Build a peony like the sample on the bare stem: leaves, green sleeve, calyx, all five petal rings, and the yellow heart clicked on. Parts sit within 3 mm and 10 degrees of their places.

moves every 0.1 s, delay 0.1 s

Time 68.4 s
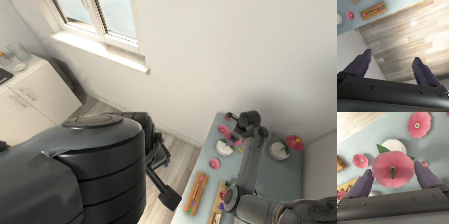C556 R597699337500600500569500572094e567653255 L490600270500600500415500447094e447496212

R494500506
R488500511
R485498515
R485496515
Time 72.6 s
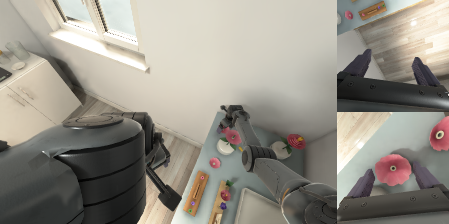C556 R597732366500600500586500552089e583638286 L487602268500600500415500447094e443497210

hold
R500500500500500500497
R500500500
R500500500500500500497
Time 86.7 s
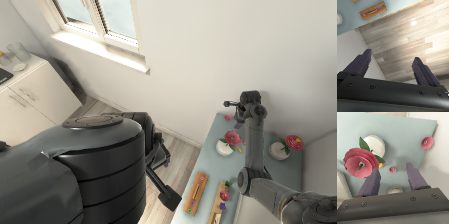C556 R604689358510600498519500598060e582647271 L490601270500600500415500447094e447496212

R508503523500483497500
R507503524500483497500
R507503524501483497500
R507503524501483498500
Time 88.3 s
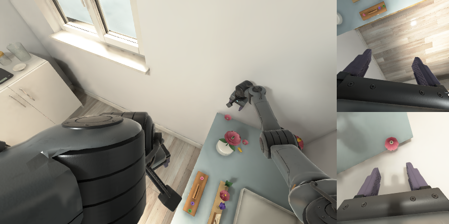C556 R612699395518597518427501569060e597624300 L488601270500600500416500446094e446496212

hold
R500501499
R500504500e501504499 L500504500e500504500
R500511500e501511499 L500511500e500511500
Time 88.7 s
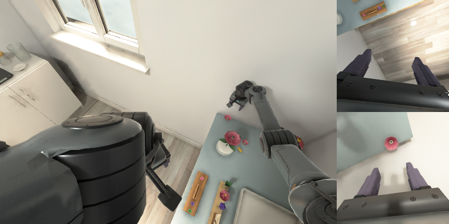C556 R612699395518597519427500569060e597624300 L488601270500600500416500446094e446496212

R500518500e501518499 L500518500e500518500
R500524500e500521500 L500524500e500522502
R500528500e499521501 L500528500e500523504
R500524500e500521500 L500524500e500522502
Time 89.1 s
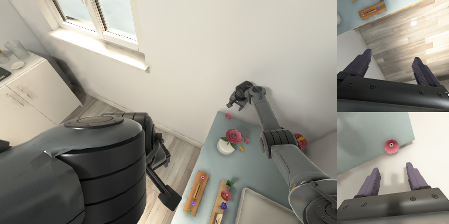C556 R604701394518597519427500569060e590625299 L481603269500600500415500447094e438498212

R500521500e501521499 L500521500e500521500
R500521500e501521499 L500521500e500521500
R500521500e500521499 L500521500e500521500
R500520500e500521499 L500520500e500520500
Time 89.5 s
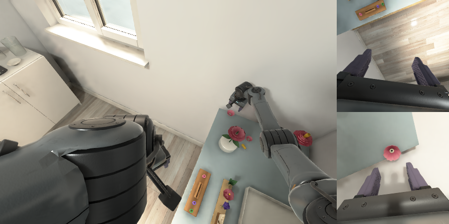C556 R611702395518597519427500568060e597624300 L488604270500600500416500446094e446498212

R500519500e501520499 L500519500e500519499
R500516500e502521499 L500516500e500519498
R500511501e502519498 L500511500e500516496
Re501509499
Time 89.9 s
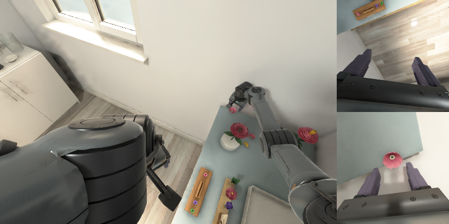C556 R613699393518597519427500569060e598623298 L489601268500600500415500447094e446496211

hold
hold
hold
hold
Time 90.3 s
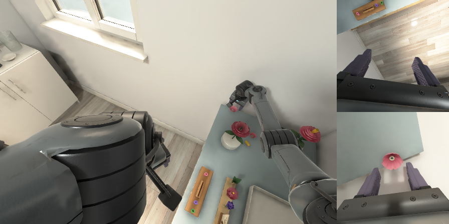C556 R612697393518597519428500569060e598622297 L488599269500600500415500447094e446494210

R501506500
R502512501
R501514501501500500500
R500512501
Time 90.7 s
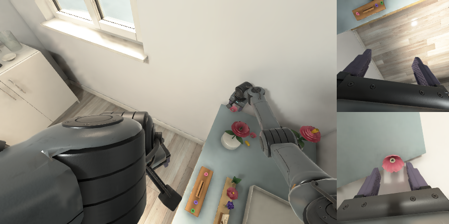C556 R613700393518597518428500569060e597621298 L488599269500600500415500447094e446494210

R500510500
R500506500
R500503500 L500500500
hold
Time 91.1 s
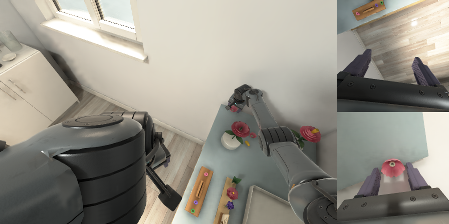C556 R613704393518596519428500569060e596621299 L488599269500600500415500447094e446494210

hold
R500500500500500500497
hold
R500500500500500500496
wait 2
R500500500500500500497
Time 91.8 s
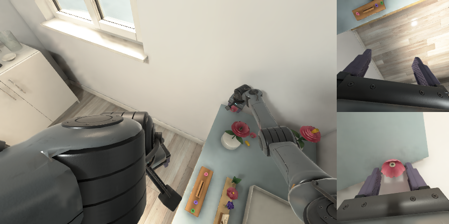C556 R613704393518596519428500569056e596621299 L488599269500600500415500447094e445494210

hold
R500500500500500500497
hold
R500500500500500500497
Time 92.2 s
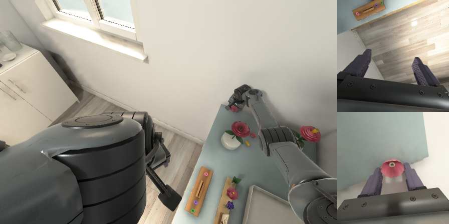C556 R613704393518596519428500569051e596621299 L488599269500600500415500447094e445494210

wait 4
R500499500e500496501 L500498500
R500493500e500490501 L500493500e500492501
R501485500e499484501 L500486500e500485501
R501479500e500480500 L500479500e500480500
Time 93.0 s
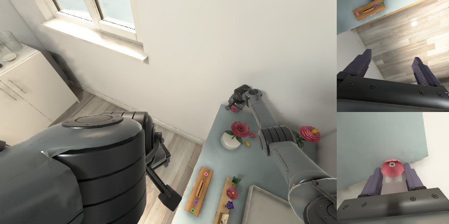C556 R614705391518596519428500569050e598621298 L490599267500600500415500447094e447495209

R500475500e501480499 L500474500e500478498
R500474500e502481498 L500474500e500478497
R500478500e501481499 L500478500e501479499
R500481499e500480500 L500481500e501480500
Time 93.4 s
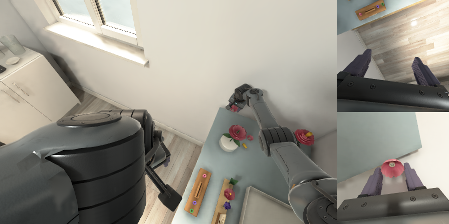C556 R613703392518596519428500569050e596621297 L488598267500600500415500447094e445494208

R499480500e500479501 L500480500e500480500
R500480500e500480501 L500480500e500480500
R500480500e499480500 L500480500e500480500
R500481499e499480500 L500481500e500480501
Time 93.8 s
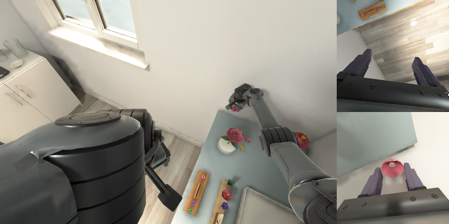C554 R612698402518596519427500569050e596616308 L488592277500600500415500447094e445489217

R500484500e498478502 L500484500e500481503
R500491500e497482503 L500491500e500486504
L500497500
hold
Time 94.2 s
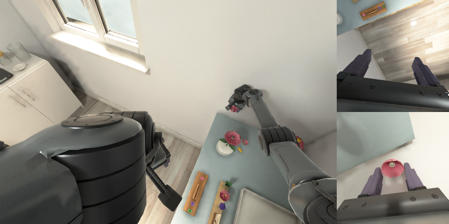C556 R612705396518596519427500568050e596621302 L488600270500600500416500446094e446496212

hold
hold
hold
R500489498500502500500
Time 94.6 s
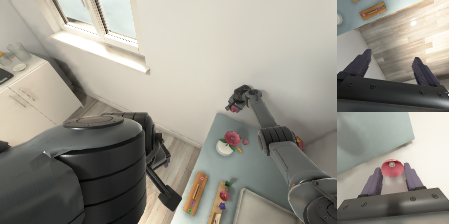C556 R615706394518596519428500569050e598622300 L490601270500600500415500447094e447496212

R498478494500504500500
R494476482499509500500
R489479468499514500500
R487482457500516500500
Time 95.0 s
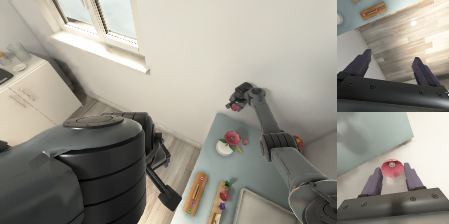C556 R614698390520596518433500575050e600627294 L490601270500600500415500447094e447496212

R487484451500516500500
R486485450499517500500
R485486450499517500500
R485486450499517500500
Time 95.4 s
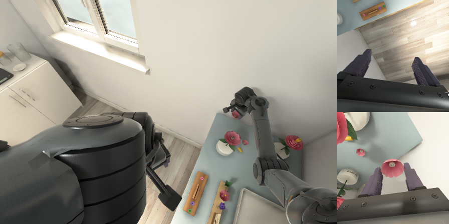C556 R608690370523596513453500588050e594642276 L490601270500600500415500447094e447496212

R485486450499517500500
R484487451499516500500
R485490453499516500500
R488499463499517500500e488507474
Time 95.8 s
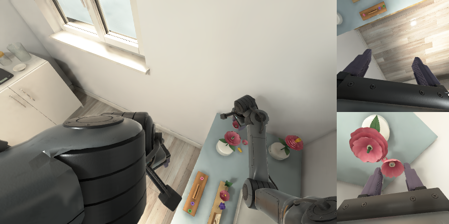C556 R602684348526596506477500597050e583651260 L490601270500600500415500447094e447496212

R491506476499515500500
R495505488500509500500
hold
hold
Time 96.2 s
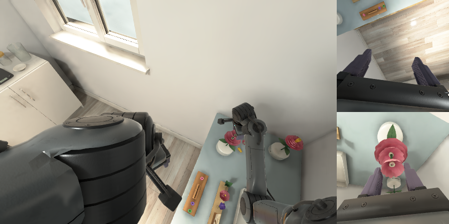C556 R598684337527596501497500600050e581653251 L490601270500600500415500447094e447496212

R499500501499500501500
hold
R500500500500500500500
R500501500
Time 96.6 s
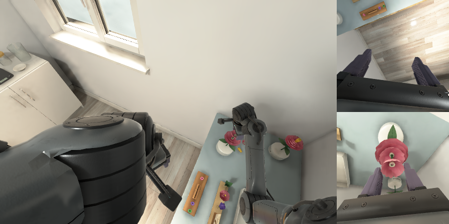C556 R598685337526597500498501600050e580653251 L490601270500600500415500447094e447496212

R500503500
R499506501
R499507500
R500507500
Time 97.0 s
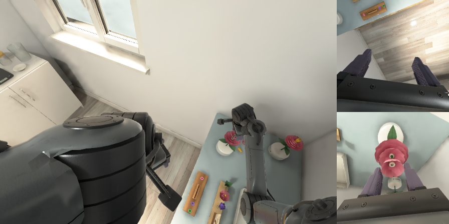C556 R598686337526597500498500600050e581653251 L490601270500600500415500447094e447496212

R500508500
R500510500
R500510500
R500509500500500500511
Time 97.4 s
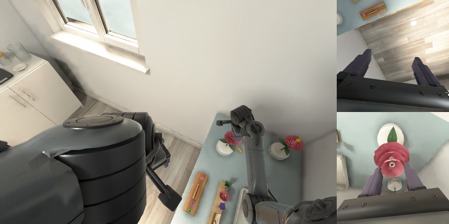C556 R598690337526596500497500600050e583653250 L490601270500600500415500447094e447496212

R500505500
hold
hold
hold
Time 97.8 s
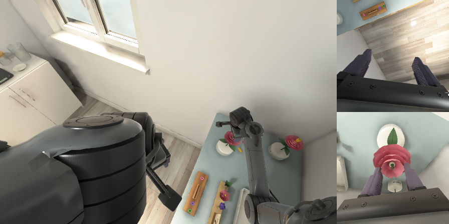C556 R598692337526596500498500600056e584653249 L490601270500600500415500447094e447496212

hold
hold
hold
R503493501500501501500
R508487502500502502495
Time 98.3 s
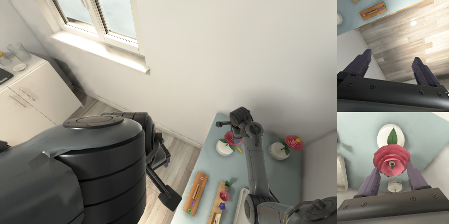C556 R598692337526597500498501600061e584653249 L490601270500600500415500447094e447496212

R519489505501504504500
R530497507501505505500
R539509509500505505500
R541520510501505505495
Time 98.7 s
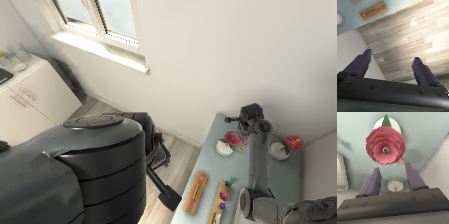C556 R608689339520598500504500600056e581653253 L490601270500600500415500447094e447496212

R535532508501505505500
R527541506501505504495
R524545505501505504500
R524546505501506505500
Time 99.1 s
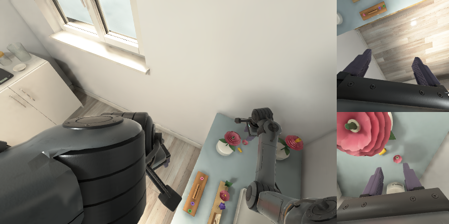C556 R622704342512599499512500599046e587651258 L490601270500600500415500447094e447496212

R522546506501506505500e520491515
R520544505501505505500e521489517
R513536503501505505500
R505526501501505504500
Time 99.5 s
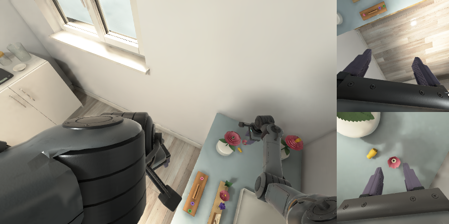C556 R632724344504600499520500598046e595647265 L490601270500600500415500447094e447496212

R500514500501503503500
hold
hold
R500501500
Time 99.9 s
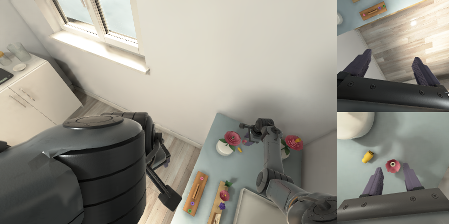C556 R632729345500600500524500597046e597645268 L490601270500600500415500447094e447496212

hold
hold
R500505500
R500510500
